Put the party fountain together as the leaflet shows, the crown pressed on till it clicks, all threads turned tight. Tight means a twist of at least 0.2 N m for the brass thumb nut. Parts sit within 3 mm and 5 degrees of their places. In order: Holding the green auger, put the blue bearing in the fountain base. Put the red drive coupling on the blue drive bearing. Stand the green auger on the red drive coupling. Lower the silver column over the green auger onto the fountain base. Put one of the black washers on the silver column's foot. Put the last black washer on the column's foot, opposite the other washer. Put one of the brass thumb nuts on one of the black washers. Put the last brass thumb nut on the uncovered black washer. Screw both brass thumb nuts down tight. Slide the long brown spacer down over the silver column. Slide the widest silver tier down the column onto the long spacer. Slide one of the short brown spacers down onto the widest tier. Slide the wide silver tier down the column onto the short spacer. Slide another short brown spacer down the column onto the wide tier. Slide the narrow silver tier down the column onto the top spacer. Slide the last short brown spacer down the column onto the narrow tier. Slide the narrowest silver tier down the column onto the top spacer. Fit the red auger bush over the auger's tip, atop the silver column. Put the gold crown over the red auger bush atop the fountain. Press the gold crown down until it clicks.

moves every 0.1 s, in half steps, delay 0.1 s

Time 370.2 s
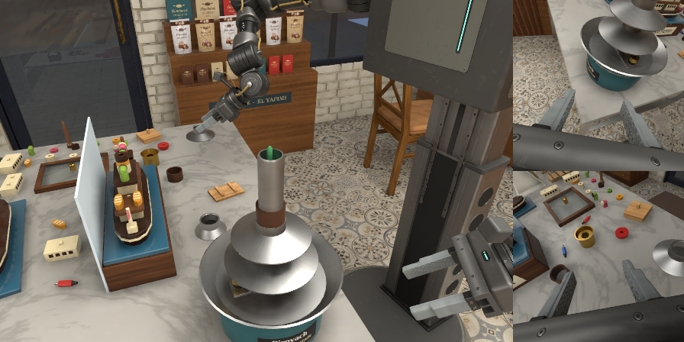C531 R454622522421560512515500599066e496543573 L552612346420558516520500598066e657538311

R489542632501546504500e548542538
R491540630502546501500
R492538619502542501500
R493532598500536502500
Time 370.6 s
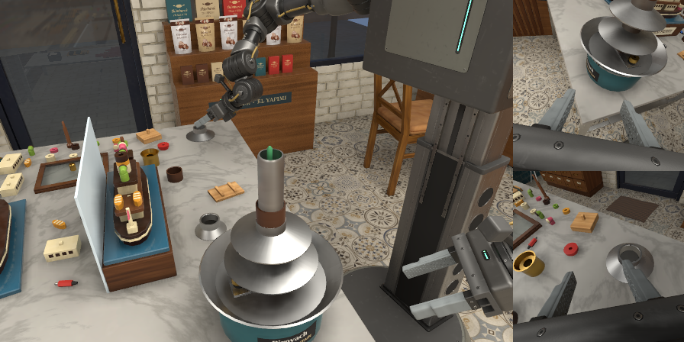C531 R452630549428559537546500589066e505552581 L552612346420558516520500598066e657539311

R494522569500524502500
R497514540500514502500
R500506516
R500502502500502500500
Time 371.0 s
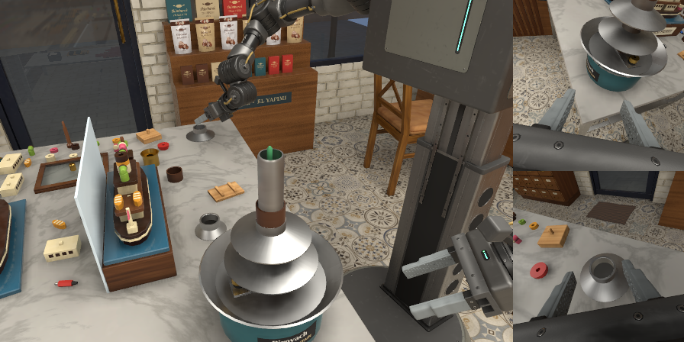C531 R451634562434557548559500581066e508553583 L552612346420558516520500598066e657539311

hold
hold
R500500500
Re492494492
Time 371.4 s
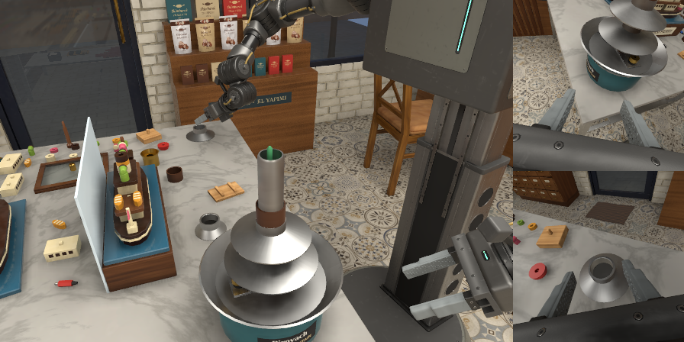C531 R451634562434558549559500580066e508554582 L552612346420558516520500598066e657539311

Re482488484
Re476486479
Re476486479
Re476484479
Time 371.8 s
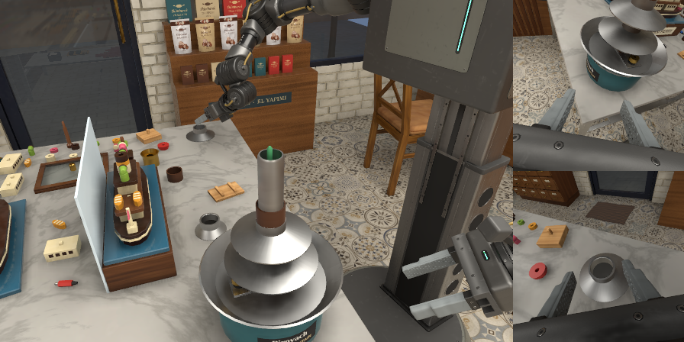C531 R451634561434558548559500581066e505552580 L552612346420558516520500598066e657539311

Re476482477
Re475482475
Re475482473
Re475482473
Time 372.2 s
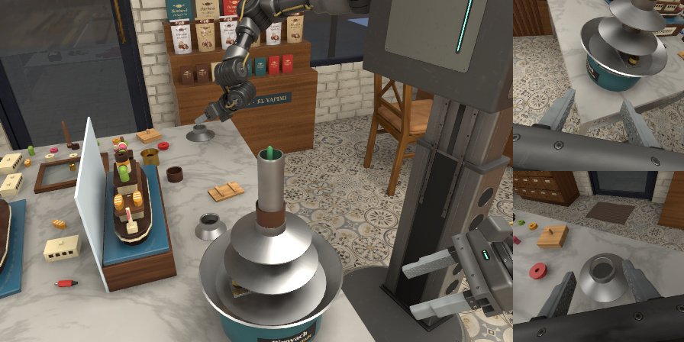C531 R451634561434557548559500581066e500548576 L552612346420558516520500598066e657539311

Re474480469
Re474480469
hold
hold
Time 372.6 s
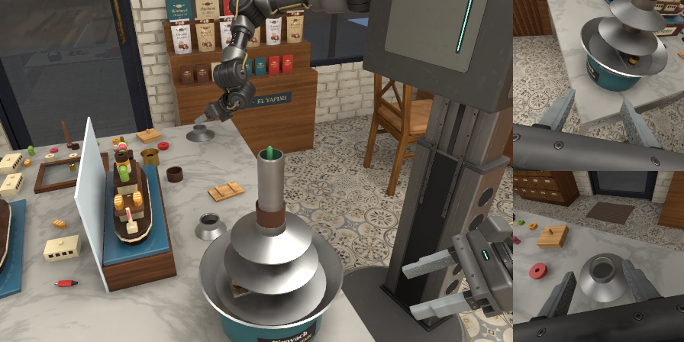C531 R451634561434558548559500581066e494544570 L552612346420558516520500598066e657538311

hold
R492512510
R481526517
R475538523
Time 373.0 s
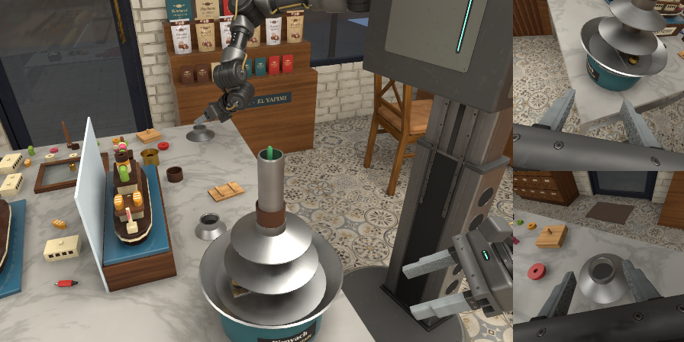C531 R450636563434557549560500580066e494544570 L552612346420558516520500598066e657539311

R474542521500500500500e501510498
R481538515e505516503
R491532506e507520502
R498518500e504512501
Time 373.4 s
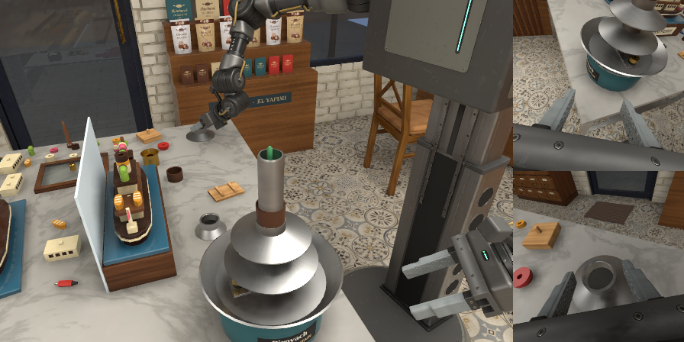C531 R445644566434557549560500580066e494545570 L552612346420558516520500598066e657539311

hold
hold
R500498500500500500478
R500500500
hold
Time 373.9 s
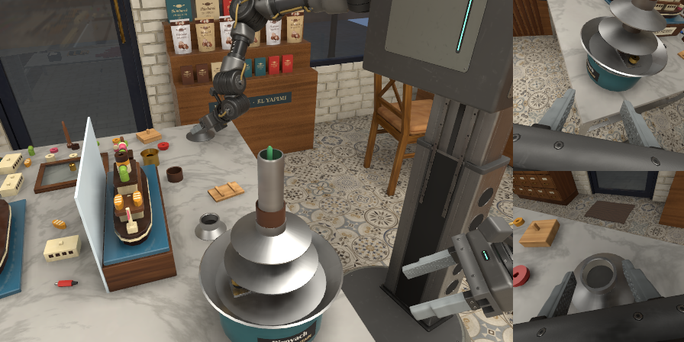C531 R445646566434557549560500580066e495547570 L552612346420558516520500598066e657538311

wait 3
R500500500500500500495
hold
hold
R500484500
R501466498500498500500
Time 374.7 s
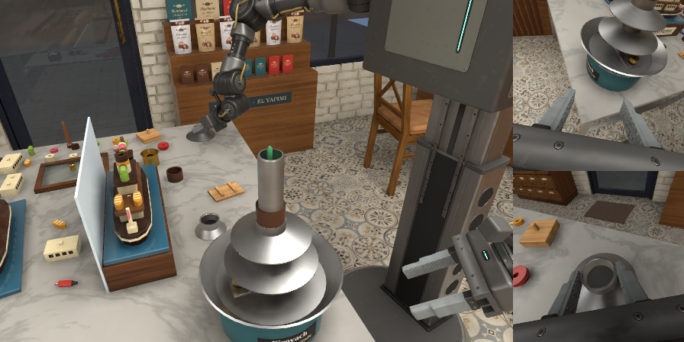C531 R445646566434557549560500580049e495547570 L552612346420558516520500598066e657538311

R502444481500494500500
R503434460500488500500
R505434429500478500500
R507436404500470502500
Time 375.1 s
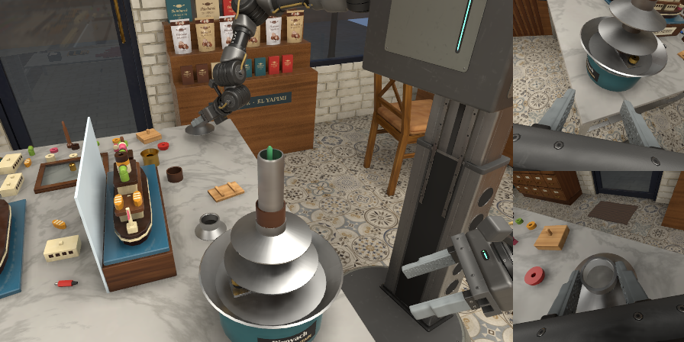C531 R446636563433558546556500583049e497542574 L552612346420558516520500598066e657538311

R508438391500466502500
R508440389500464500500e484482483
R508440389500464500500e480490476
R508440391500466500500e476504469
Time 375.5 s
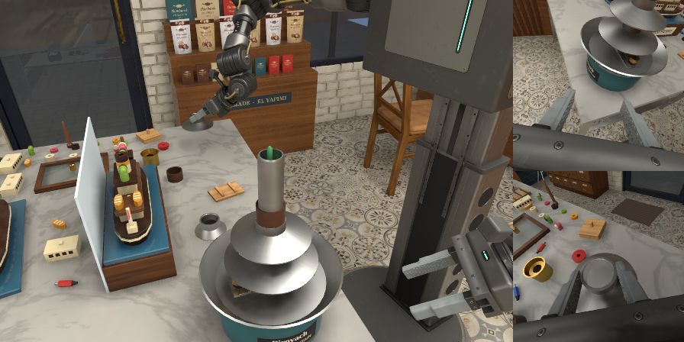C531 R447624542424558529536500593049e496539574 L552612346420558516520500598066e657539311

R509448403500470500500e476514463
R508456416500474500500e470508452
R508462424500476502500e451476426
R507464428500478502500e435432396
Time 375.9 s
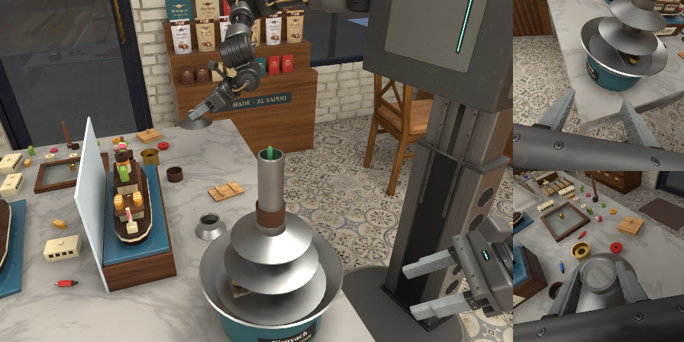C531 R449613522419558512514500599049e491540566 L552612346420558516520500598066e657539311

R505464435502482501500e445412392
R504462441502482500500e464424410 Le502502500
R510460430500480500500e475434414
R516454414500474500500e480432408
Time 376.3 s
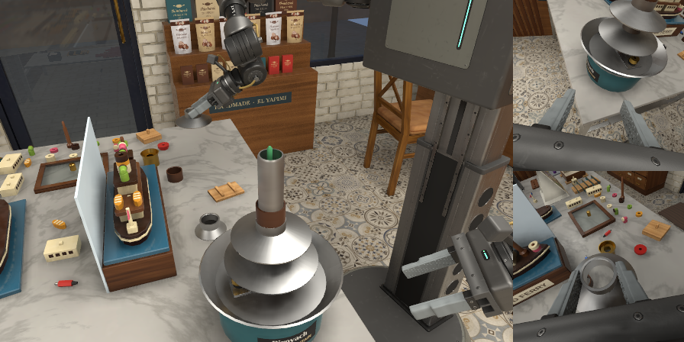C531 R451605507418557499499500600049e480525547 L552612346420558516520500598066e656538311

R519440394500470500500e486406392
R524442389502472500500e496410398
R528442388500472500500e504424408
R533442389500474500500e513424408
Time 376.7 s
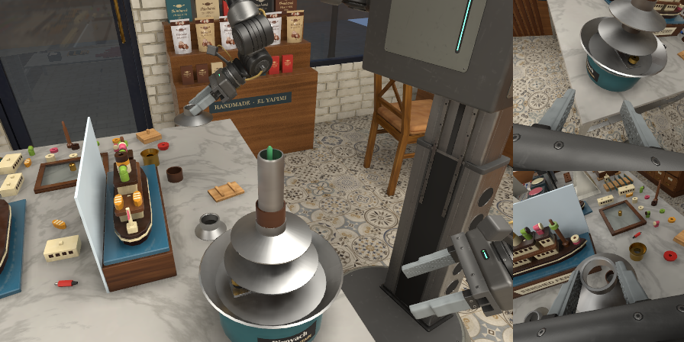C531 R454595488420557484480500598049e477509527 L552612346420558516520500598066e657539311

R535444392500476500500e518428413
R537444392500476500500e524438420
R541446391500476500500e525448434
R542446393500478500500e527452442
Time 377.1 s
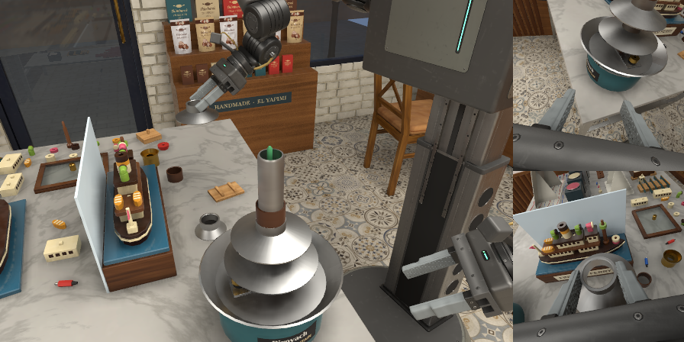C531 R461583465424557470463500593049e481495508 L552612346420558516520500598066e657539311

R542446395500478500500e530454447
R544446394498480500500
R546448394498480500500
R546450394500480500500
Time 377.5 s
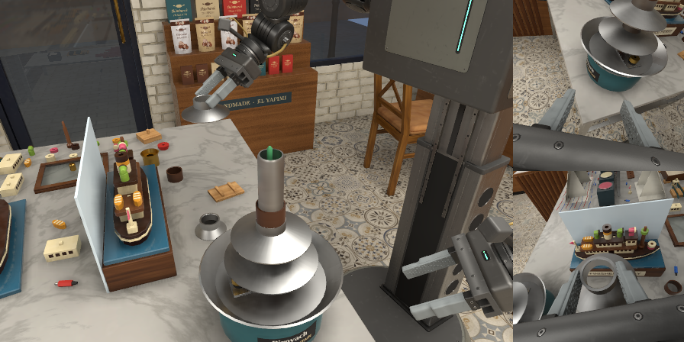C531 R470572443429557459450500586049e487485496 L552612346420558516520500598066e657539311

R546448394500478500500
R546448392498478499500e524476473
R546450394498478499500
R548452394498480500500
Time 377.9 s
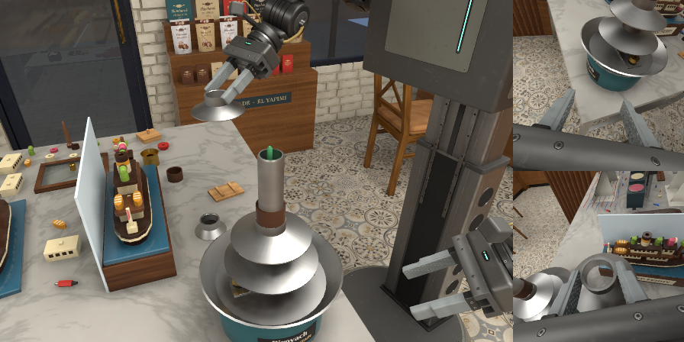C531 R479562421436558449438500578049e493479489 L552612346420558516520500598066e657539311

R549454391500478500500e516500463
R549456389500478500500
R547464390500478500500
R549472387498478500500
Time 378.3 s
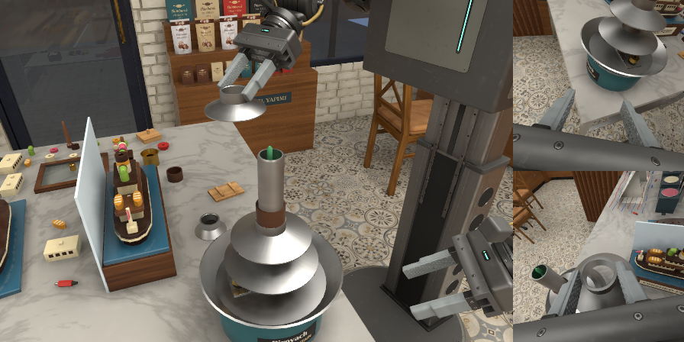C531 R489553399444558441427500568049e497478481 L552612346420558516520500598066e657539311

R548482392498478500500e522514445
R546496400498480500500e520518448
R536506421498484500500
R524510445498490500500
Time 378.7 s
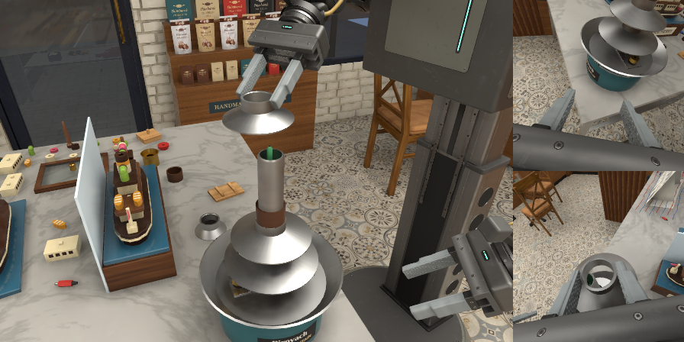C531 R499549377453558433418500557049e501480470 L552612346420558516520500598066e657539311

R509512471498494500500
R504520491
R500528500
R499534502
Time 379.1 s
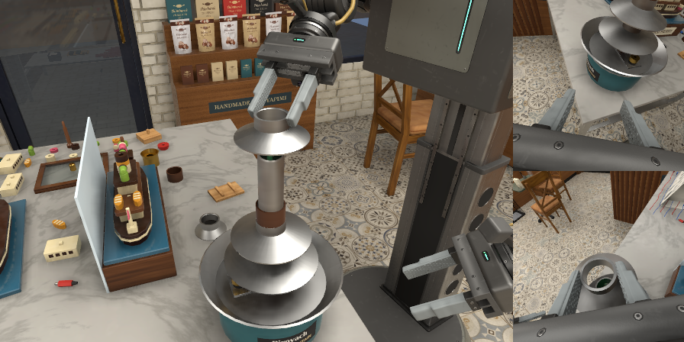C531 R502552369457557430415500552049e502485465 L552612346420558516520500598066e657539311

R500534502
R500530500
R500522502
R500510502
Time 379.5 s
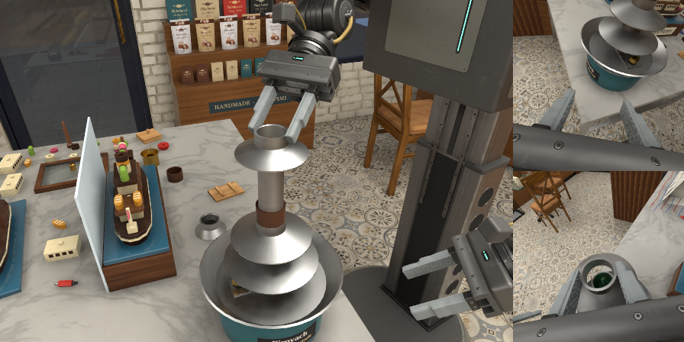C531 R502558369457557430415500552049e501489464 L552612346420558516520500598066e657539311

hold
hold
hold
R499506502
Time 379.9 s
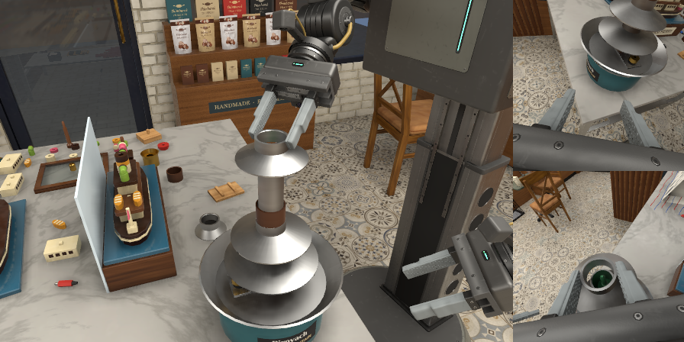C531 R502560369457557430415500552049e500490463 L552612346420558516520500598066e657539311

R499514502
R499522502
R500528502
R500542500e498522490
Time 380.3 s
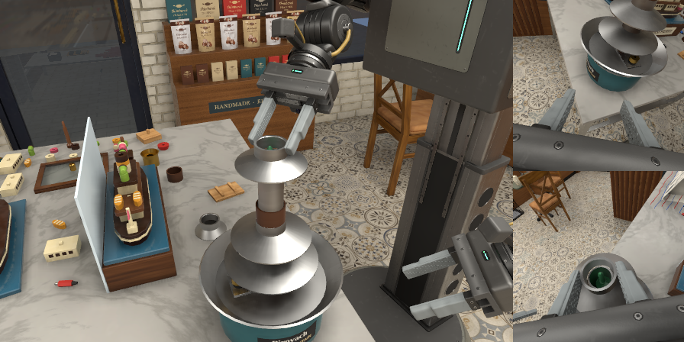C531 R502563370457557430415500552049e500492463 L552612346420558516520500598066e657539311

R500558500
R500570500
R500572502
R499560502
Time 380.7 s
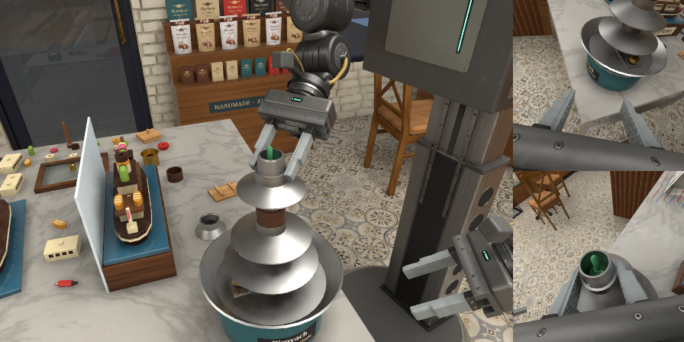C531 R502575369457557430415500552049e499499461 L552612346420558516520500598066e657539311

R500542502
R500524502
R502516501
R500508500
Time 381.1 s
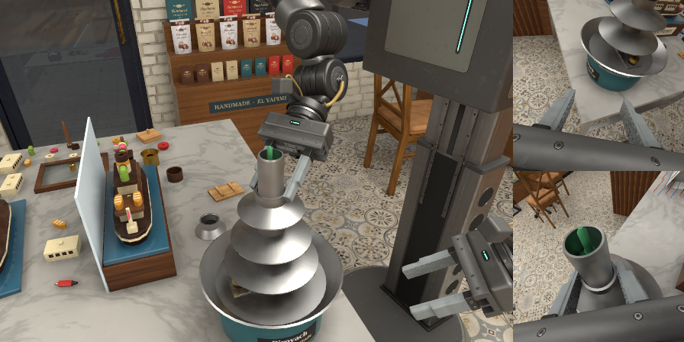C531 R502583370457557430415500552049e497506459 L552612346420558516520500598066e657539311

hold
hold
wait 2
R500500502500500500519
hold
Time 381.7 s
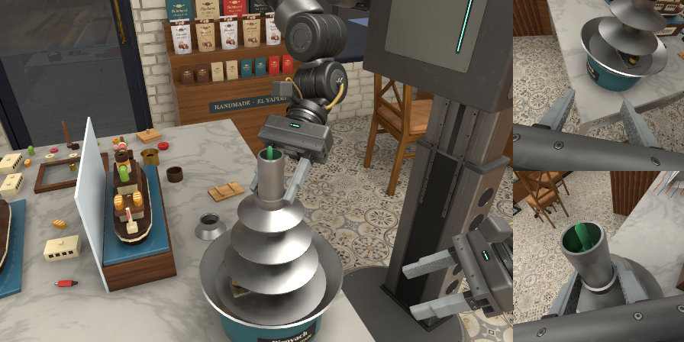C531 R502584369457557430415500552049e497507459 L552612346420558516520500598066e657539311

R500500500
hold
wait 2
R501498504
R507492513
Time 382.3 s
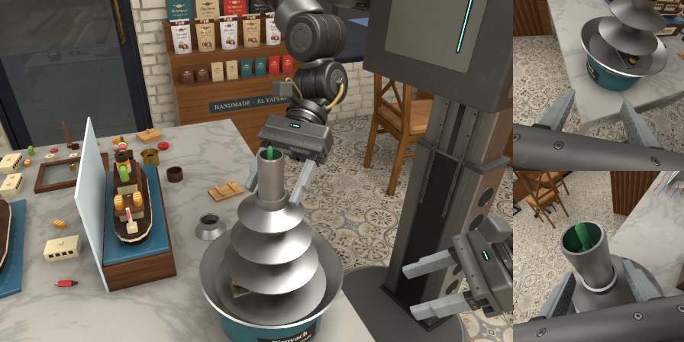C531 R502584369457557430415500552068e497507459 L552612346420558516520500598066e657539311

R514484525
R522476540
R524474554502500500497e501466512
R506490568e487472530
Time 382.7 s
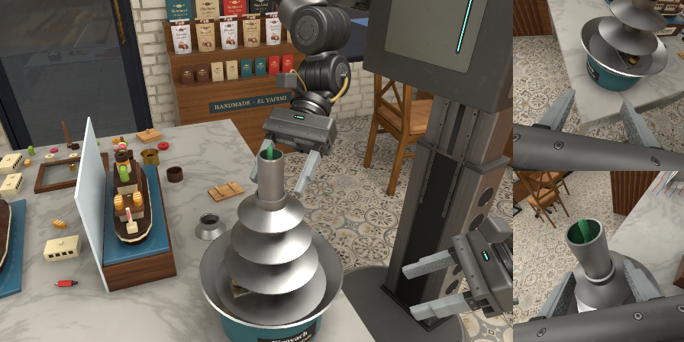C531 R504581374457557430415500552068e497504460 L552612346420558516520500598066e657539311

R483512580e467492551
R461534592e445522577
R448546599e434540601
R442550601e433552620
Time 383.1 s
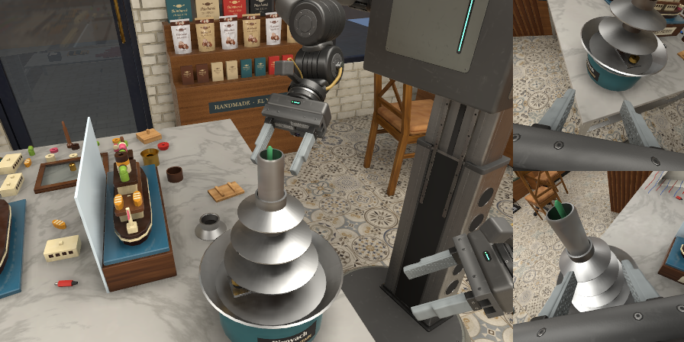C531 R503582389457558430415500552065e491503470 L553612346420558516520500598066e657539311

R442548599e438560641
R444548600e445572655
R444548600e461582668
R442548599498498500500e476596681
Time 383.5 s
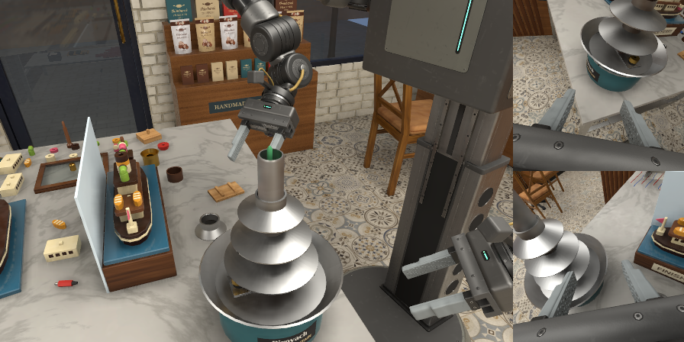C531 R491593410457558431415500552065e478515496 L552612346420558516520500598066e657539311

R439546597498498500500e497596680
R439546597
R441546597
R443546594
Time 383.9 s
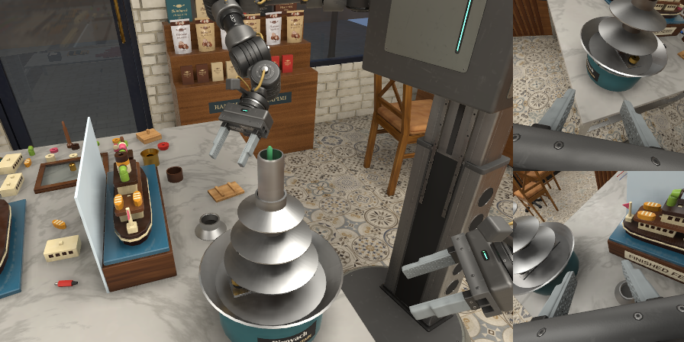C531 R479603430458558430415500552065e477532531 L552612346420558516520500598066e657539311

R443548594e540538614
R439548597
R440548599
R441546597
